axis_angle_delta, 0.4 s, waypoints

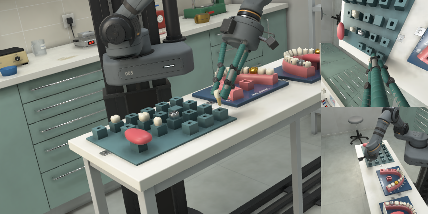R 432 200 46, 29 -51 -81, -95 -8 -29, 22. Base. Camera 1458 -62 390, -94 9 -32, 14 98 -14

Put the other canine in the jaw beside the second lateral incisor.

position: -0.3 0.2 -1.6; gripper: 1.9
base: 0.0 0.0 0.0
